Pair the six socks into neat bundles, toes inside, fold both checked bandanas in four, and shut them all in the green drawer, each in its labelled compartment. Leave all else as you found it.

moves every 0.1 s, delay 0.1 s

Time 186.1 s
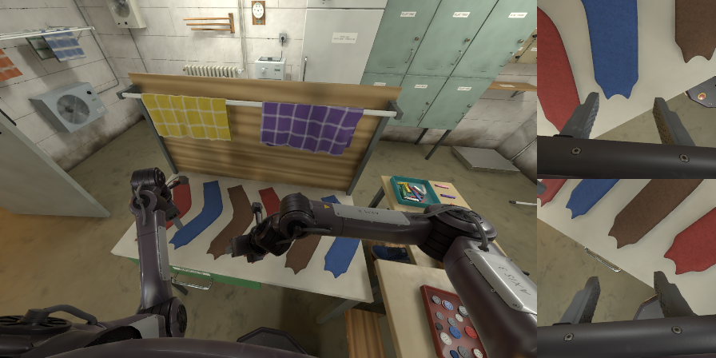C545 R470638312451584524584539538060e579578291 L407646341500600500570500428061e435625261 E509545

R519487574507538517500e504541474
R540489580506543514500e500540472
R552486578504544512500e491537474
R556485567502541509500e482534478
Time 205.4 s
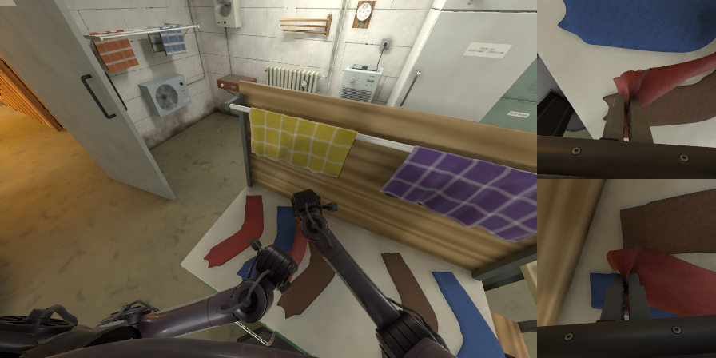C545 R530653352518591537506536407004e567620254 L501653294507599514582486556005e422623255 E509545

B523560501
B522556501
B520552500
B518546500
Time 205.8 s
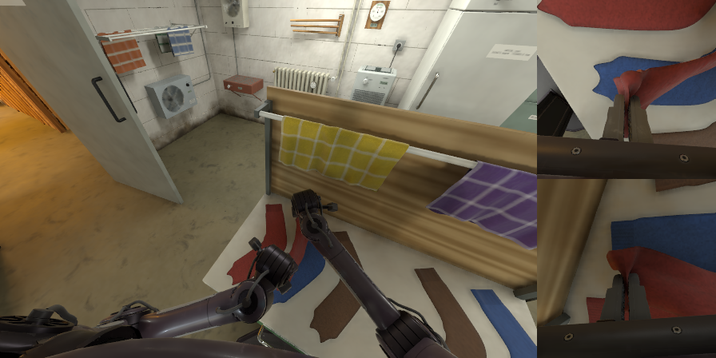C545 R530653352519591537507536407004e567620254 L501653294507599514582486556005e422623256 E509545

B515540500
B512532500
B509524500
B506515500
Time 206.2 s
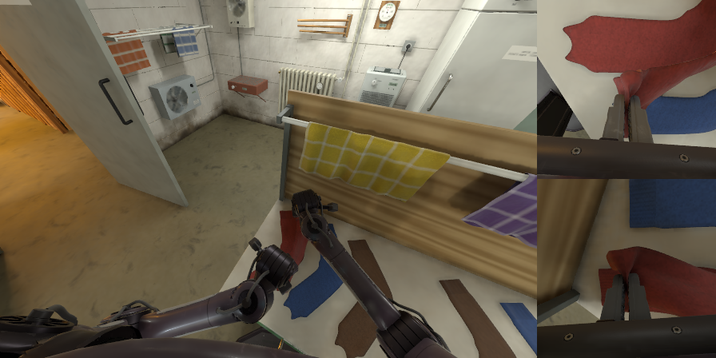C545 R531653352519591537507536407004e565620255 L502653294507599514582486556005e420623257 E509545

B503507500
hold
hold
hold
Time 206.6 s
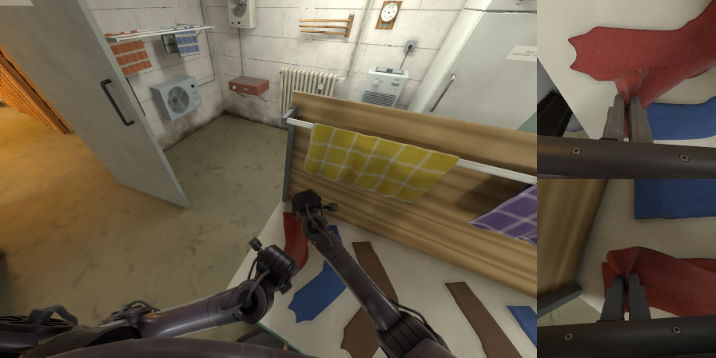C545 R530653352518591537506536407004e564620255 L501653294507599514582486556005e419623257 E509545

hold
hold
hold
hold
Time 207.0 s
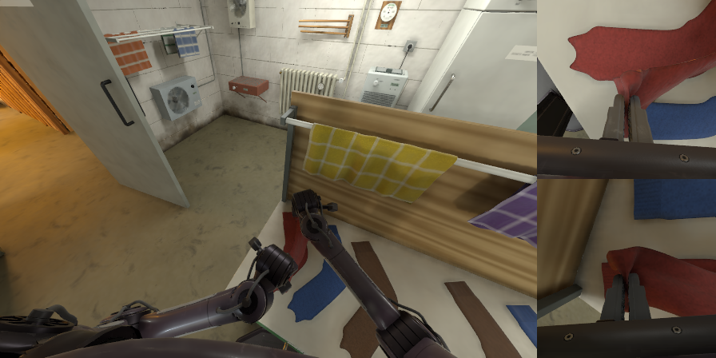C545 R530653352518591537506536407004e564620255 L501653294507599514582486556005e419623257 E509545

hold
hold
hold
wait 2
R501501499 L501501499
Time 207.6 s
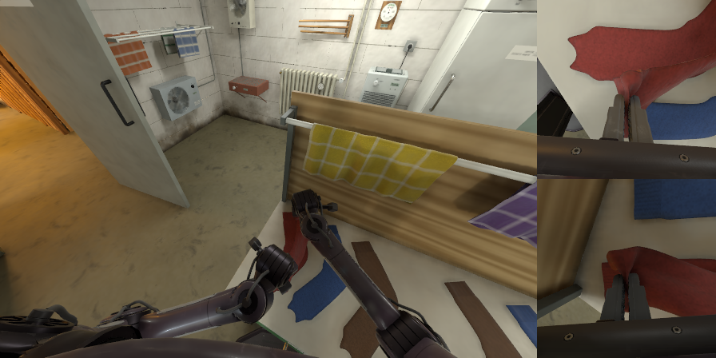C545 R530653352518591537506536407004e564620255 L501653294507599514582486556005e419623257 E509545

R502503499499499500500 L503503499500499500500
R503505499498499501500 L506505499499499500500
R503507499497498501500 L507507499499498500500
R503509499496498501500 L507509500499498500500
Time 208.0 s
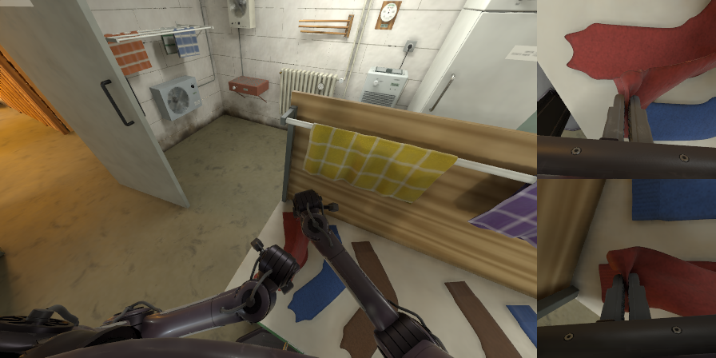C545 R531655352517592535507534406004e563621255 L503655294507599513581487557005e420623257 E509545

R501510500496499501500 L505510501499498500500
R497510502496499502500 L501510502498499500500
R493509504496499502500 L496509503498499500500
R489508504496499502500e489498508 L492508505499499501500
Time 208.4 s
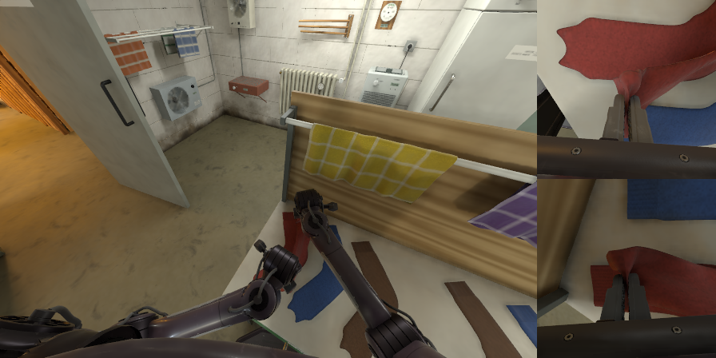C545 R531659353515594530509529405004e558621255 L504659295506599511580488559005e423625255 E509545

R488507505496500502500 L490508506499500501500
R487508505496500502500 L490508506498500501500
R487509506496500502500 L491509505498500501500
R489510505495500503500 L491510505498500502500
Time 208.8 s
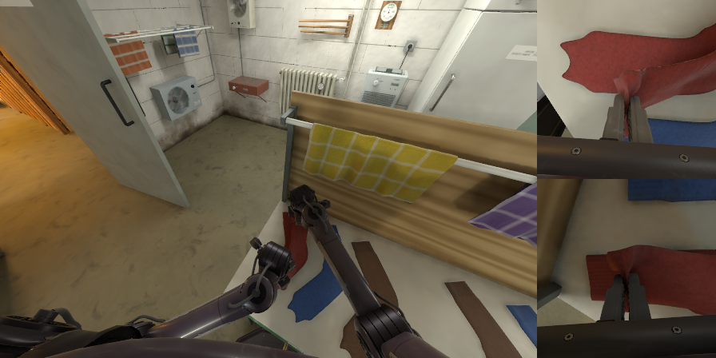C545 R525664355512597523508522403004e553620259 L500664298505600508580491560005e424625251 E509545

R490510504495500503500 L491511505498500502500
R490511504495500503500 L492512505498500501500
R491512504494500503500 L493512505498500501500
R492513503494500503500 L494513504498500501500
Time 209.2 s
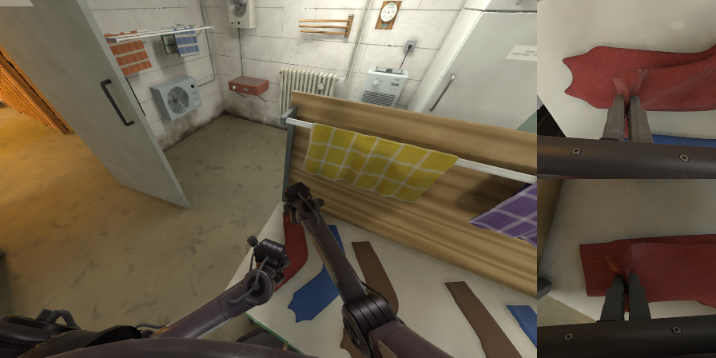C545 R521669358507599514507514401004e547618263 L496669301503600505580495560005e425626247 E509545

R494513503495500503500 L495513503498500502500
R495512501495500503500 L496513501498500501500
R497510500496500503500 L497511501498500501500
R498507499497500502500 L498508500
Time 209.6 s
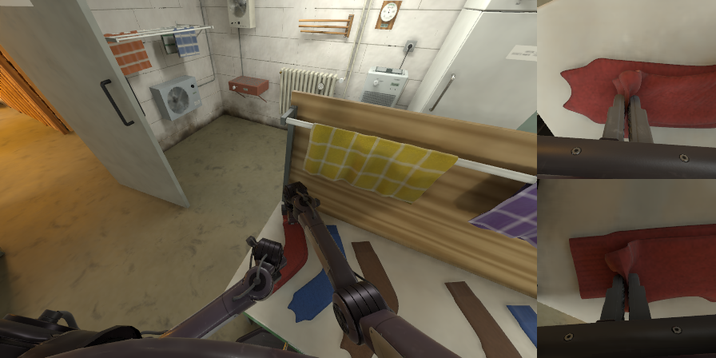C545 R518674359504600507507506400004e542614268 L494674302501600502580498560005e428627244 E509545

R499504499498500501500 L500504500499500501500
L500502499
R500500499
hold
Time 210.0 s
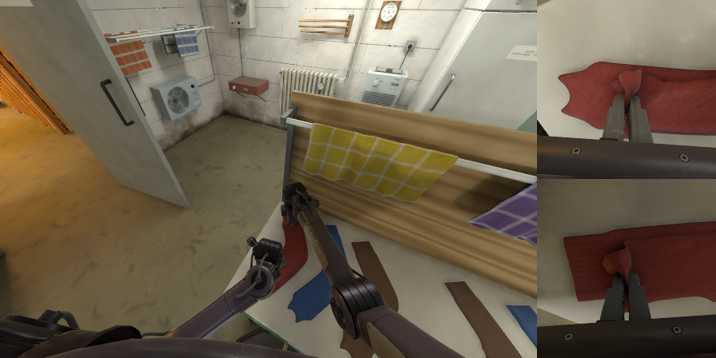C545 R518677359502600503507503400004e541613270 L494677302500600500580500560005e430627243 E509545

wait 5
R500500499499500500540 L500500499500499500540
R500502499499500500540 L500502499500499500540
R500502501499500501540 L499503498500500500540
R500503502499500501540 L497502497501500500540
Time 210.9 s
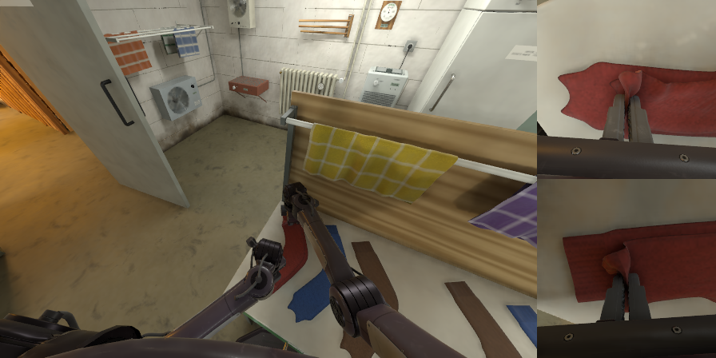C545 R518678359502600502507502400006e540612271 L494678302500600500580500561007e430627243 E509545

R500501506499499500540 L494501495501500500540
R500500509500500500535 L492500493500500500533
R500499510 L492500493
R500499509 L492500493
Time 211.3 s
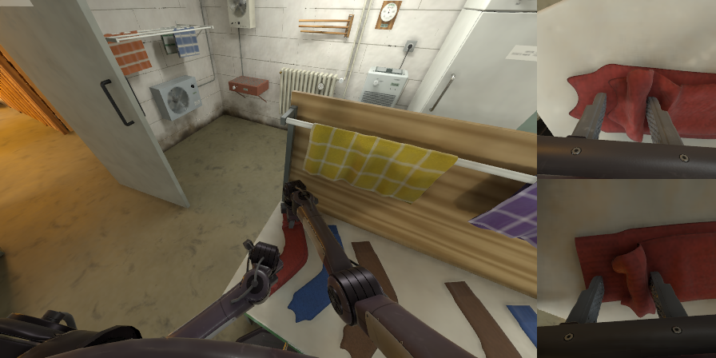C545 R518678363501600501507501400058e540609275 L491678300500600500580500560045e428627241 E509545

R500499507 L493499494
R500499505 L495499495
L498500497
L499500498
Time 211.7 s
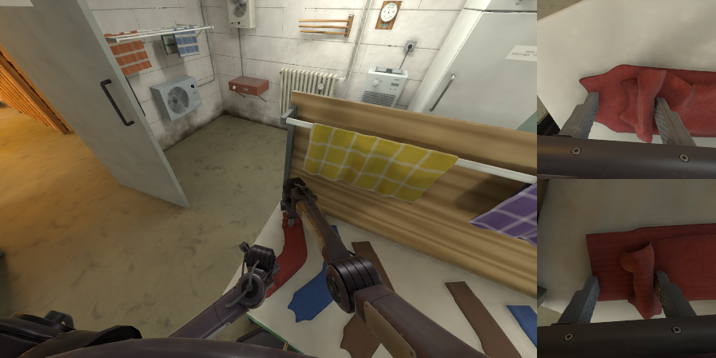C545 R517678366501600501507501400062e539605279 L489678298500600500580500560062e425626238 E509545

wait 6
R500499499 L501500499
hold
hold
hold
hold
hold
L501500499
L501502499
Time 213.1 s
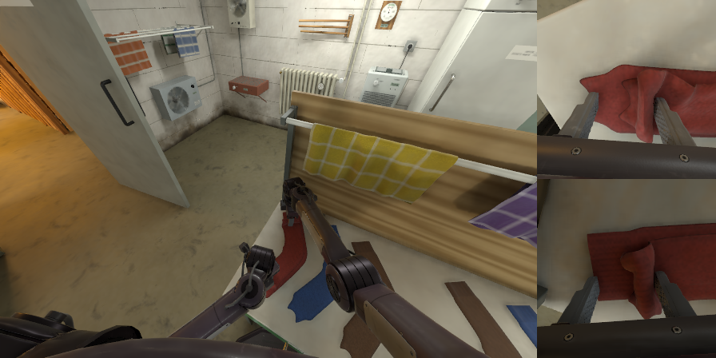C545 R517678366501600501507501400062e539604279 L488678298500600500580500561062e425626238 E509545

L500503499
L500503499
L500503499
hold
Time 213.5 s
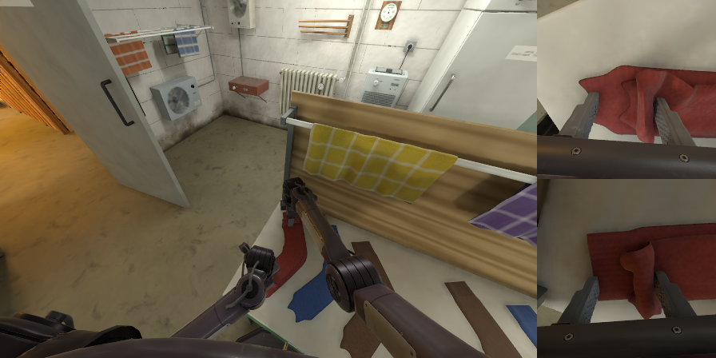C545 R517678366501600501507501400062e539604279 L489679298501600500580499560061e426626238 E509545

hold
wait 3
L501502500499500501493
L503502501
L504502502
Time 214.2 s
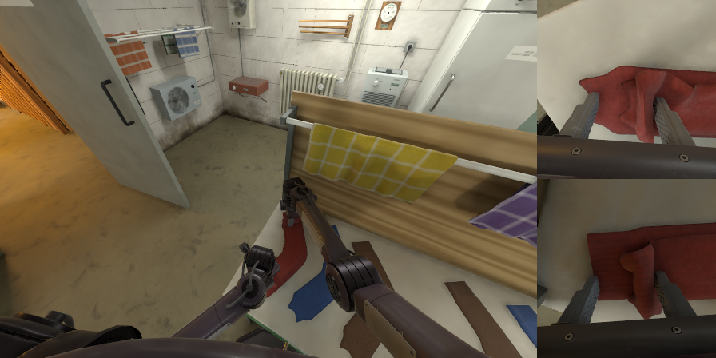C545 R517678366501600501507501400062e539604280 L489679299501600500580499560061e426626238 E509545

L505502502
L505502502500500501493
L504502502
L504502502500500500493
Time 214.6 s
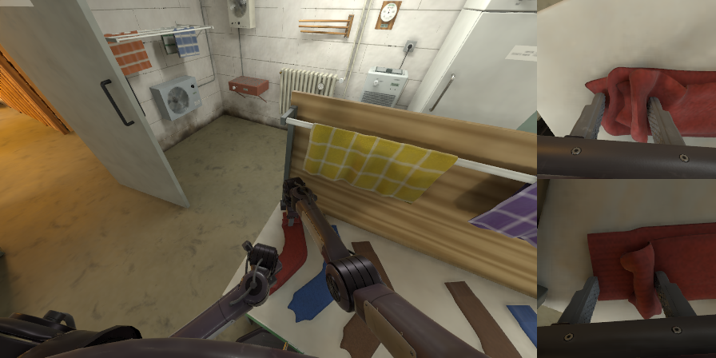C545 R517678366501600501507501400062e539604279 L491679300500600500580499561047e428627239 E509545

L505502503
L505502503500500501493
L505502503
L503502501499500501493
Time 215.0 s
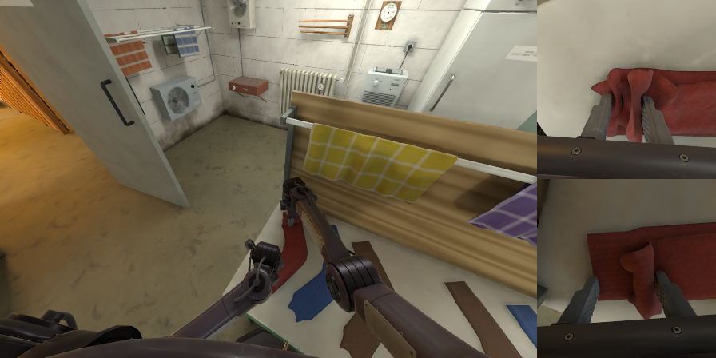C545 R517678366501600501507501400062e539604279 L493679302500600501580499561033e429627241 E509545

hold
L500502499500500500493
hold
L499502499500500501493
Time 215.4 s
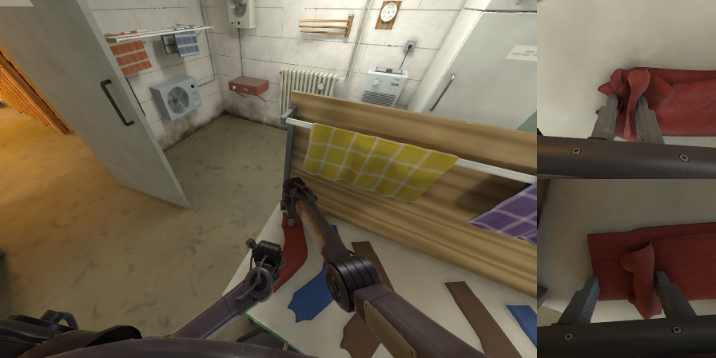C545 R517678366501600501507501400062e538604279 L494679302501600501579499561019e430627242 E509545

hold
L499503498499500500495
hold
L499502498500500501497
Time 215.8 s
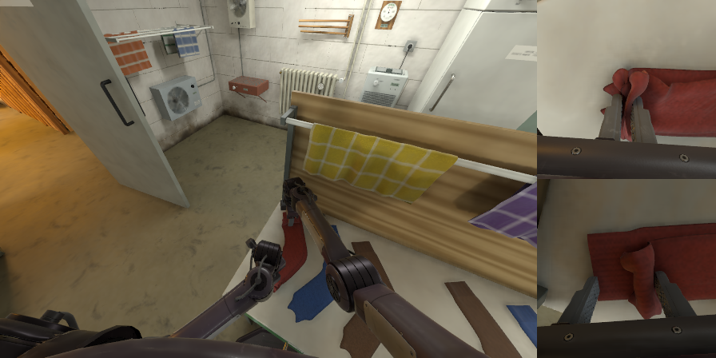C545 R517678366501600501507501400062e539604279 L494679302501600500579499561010e430627241 E509545

hold
L499503499500500501497
hold
R501499499500500500493
R501499498
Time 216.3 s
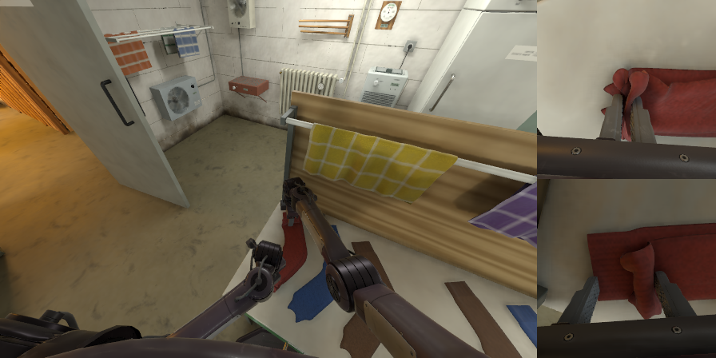C545 R517678366501600501507501400062e539604279 L494679302500600501579499561009e430627242 E509545

R500497498
R500496497
R500495496500499500493
R501495495
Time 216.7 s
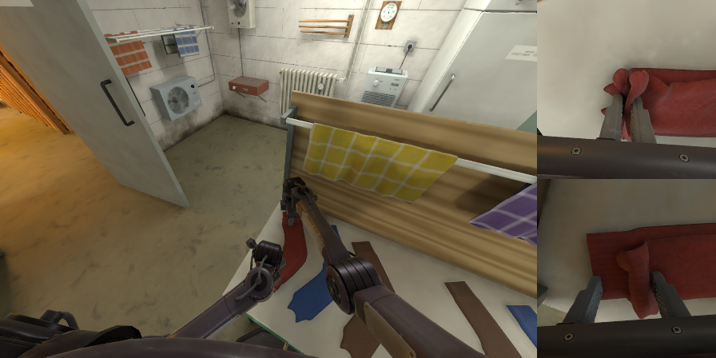C545 R517677366501600501507501400049e539605279 L494679302500600501579499561009e430627242 E509545

R501495495500500500493
R501496495
R500498494500500500493
R500499494
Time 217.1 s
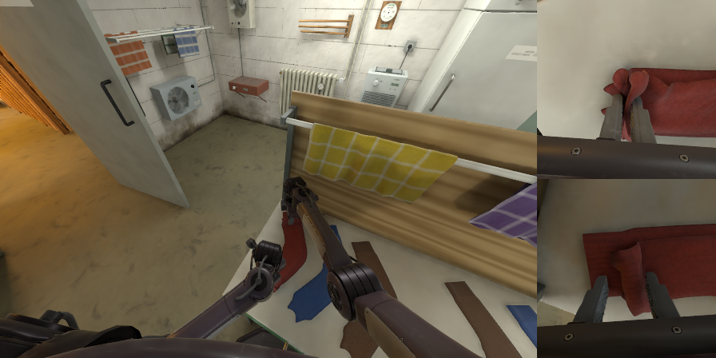C545 R518676364501600501507501400035e539607276 L494679302500600501579499561009e430627242 E509545

R500499495500500500493
hold
R500499498500500500493
hold
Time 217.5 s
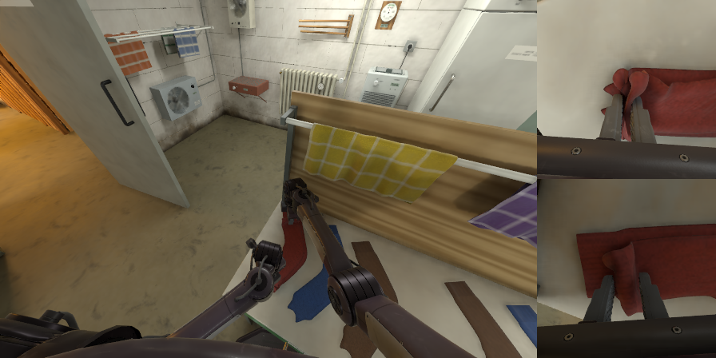C545 R517676363501600501507501400021e539609275 L494679302500600501579499561009e430627242 E509545

R500499499500500500493
hold
R500499500500500500495
hold
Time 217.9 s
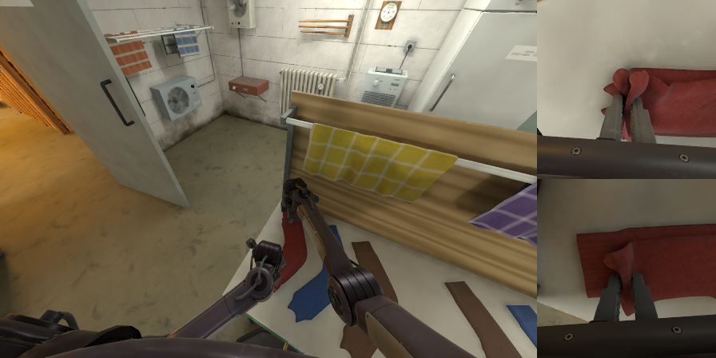C545 R518676363501600501507501400007e539609275 L494679302500600501579499561009e430627242 E509545

R500499499501500500497
hold
R501500499500500500500
hold
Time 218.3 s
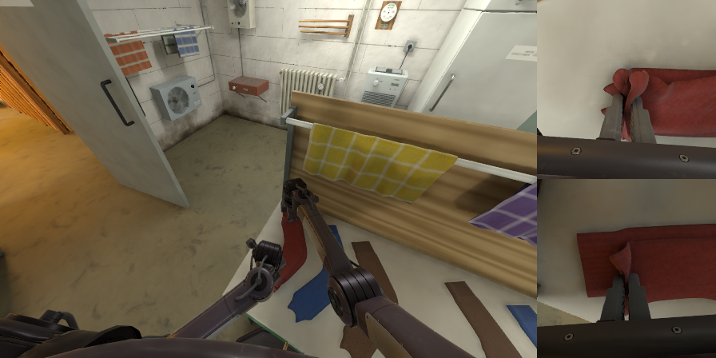C545 R517676363501600502507502400004e540609274 L494679302500600501579499561009e430627242 E509545

R500499499
hold
R500498499501500500500
R500497499503500500500
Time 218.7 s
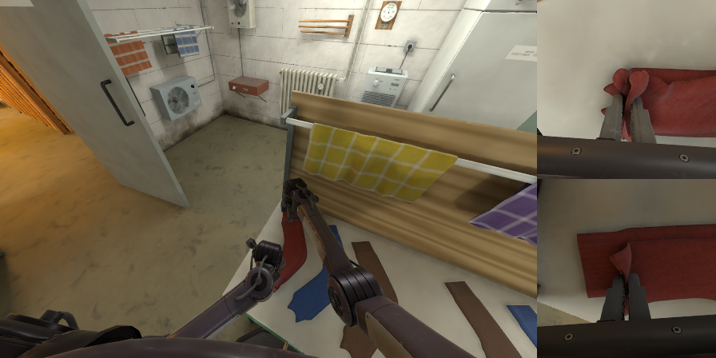C545 R518676363501600502507502400004e540609274 L494679302500600501579499561009e430627242 E509545

R500496500506500501500
R501494500510500501500
R501492500513501501500
R500492500514501501500
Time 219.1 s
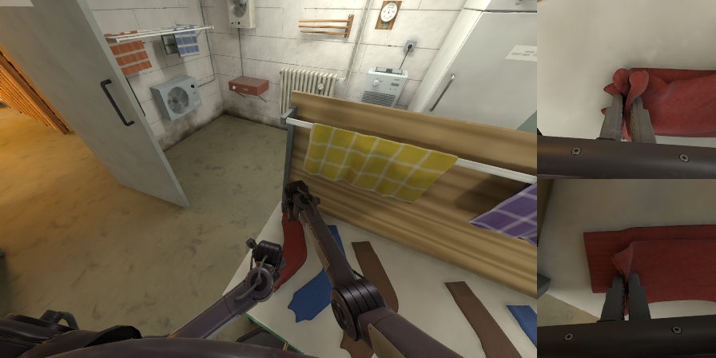C545 R518673363500599513507513401004e541613269 L494679302500600501579499561009e430627242 E509545

R500494501515500501500
R500496502516500501500
R500497501516500501500
R500498501516500501500
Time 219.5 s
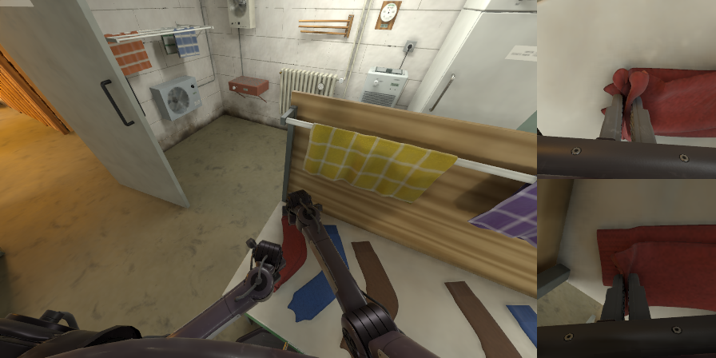C545 R518671364498593536506536407004e546620259 L494679302500600501579499561009e430627242 E509545

R500499501514500501500e516506484
R500499501512500501500
R500499501510500501500
R500500500507500501500
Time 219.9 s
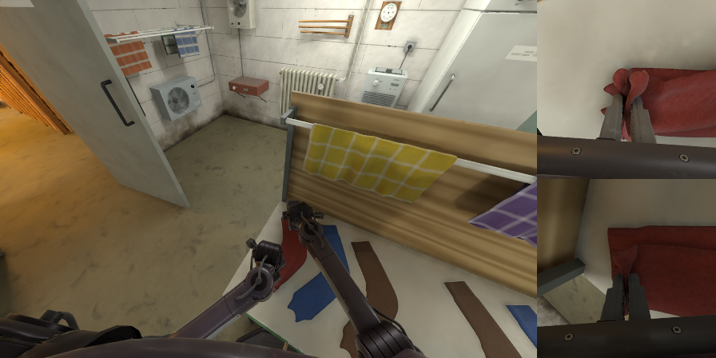C545 R517671365497586552506552415004e553623252 L494679303500600501579499561009e430627242 E509545

R499499500504499500500
hold
R501500499
hold
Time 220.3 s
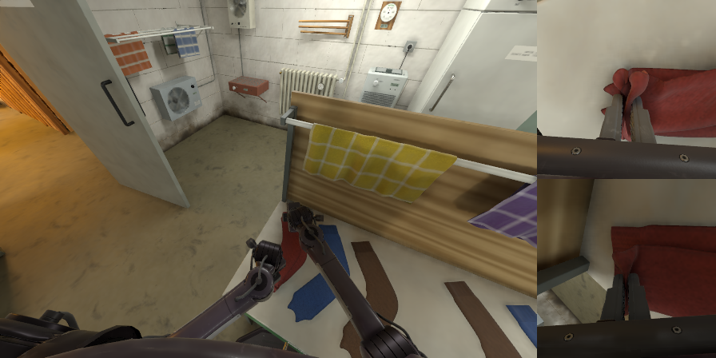C545 R517671365496582557506558418004e555624250 L494679303500600501579499561009e430627242 E509545

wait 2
R500500499
R500502499
R500504498
R500505498500501500500
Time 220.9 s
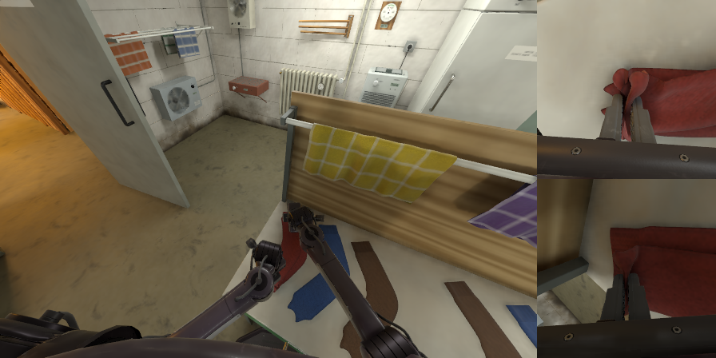C545 R518672365496582557506557418004e555624250 L494679302500600501579499561009e430627242 E509545

R500506498
R499506497
R499506497
R500506497
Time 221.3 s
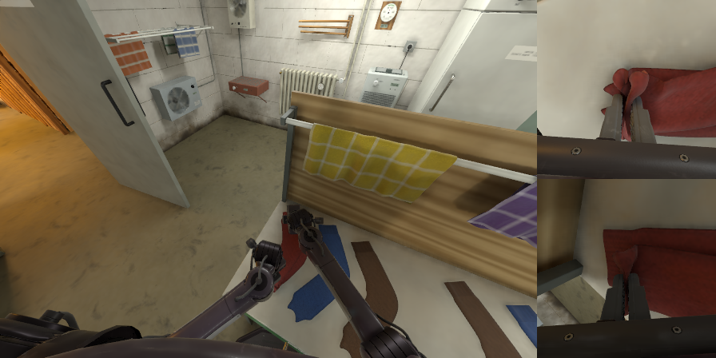C545 R517674364496582557505557418004e555624249 L494679302500600501579499561009e430627242 E509545

R500504498
R500502499
hold
R500500499
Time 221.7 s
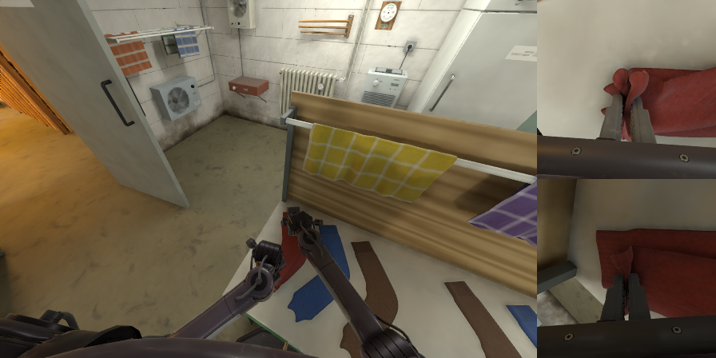C545 R517676363496582557505557418004e554624249 L494679302500600501579499561009e430627242 E509545

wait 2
R500498500500500500532
R500497502
R500496503
R500496504
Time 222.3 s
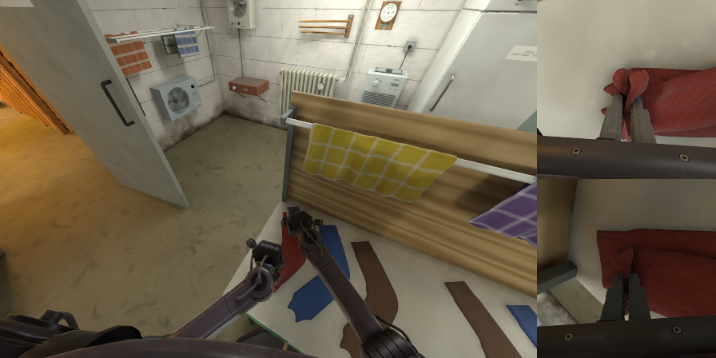C545 R517676364496582557505557418004e554624249 L494679303500600501579499561009e430627242 E509545

R499496504500499500500
R499496504
R500497503
R500497502
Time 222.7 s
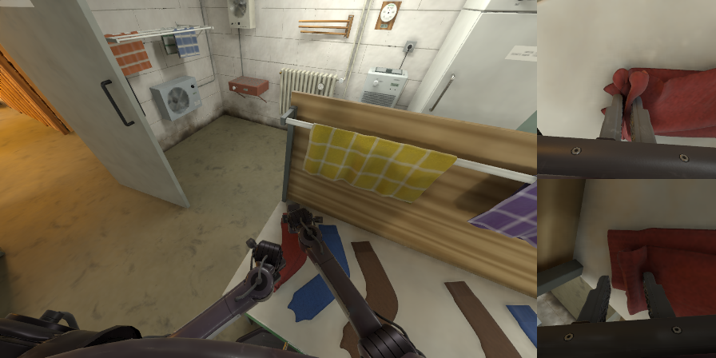C545 R517675366496582557506557418036e554624251 L494679303500600501579499561009e430627242 E509545

hold
hold
R500499501
R500500502
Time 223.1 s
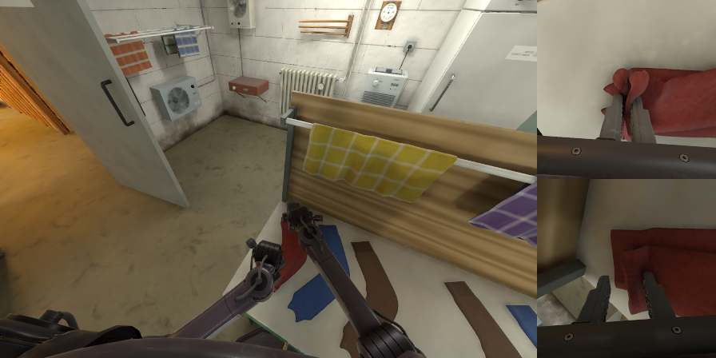C545 R517674366496582557506557418036e553623251 L494679302500600501579499561009e430627242 E509545

R500500504
R499499506
R499499509
R499499510
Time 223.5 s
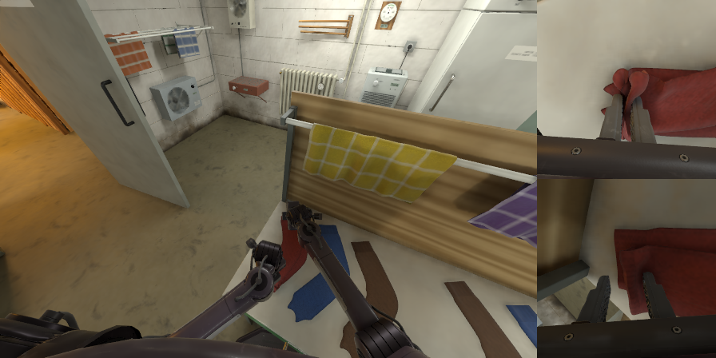C545 R517674369496582557506557418036e552623253 L494679302500600501579499561009e430627242 E509545

R499499510
R499498509
R500496508
R500494506
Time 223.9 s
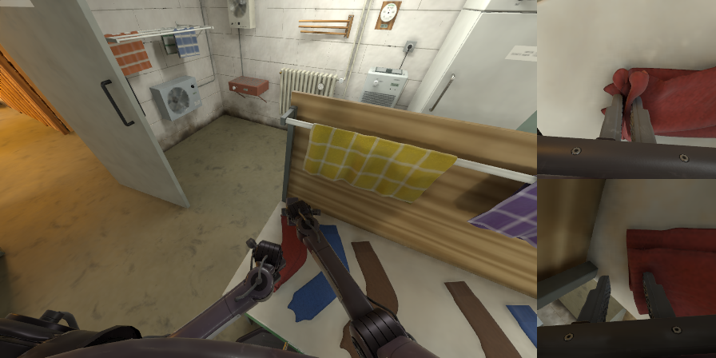C545 R517674373496582557506557418036e551621257 L494679302500600501579499561009e430627242 E509545

R500491504e502497506
R500487501
R502485497499501498500
R505485493498502496500
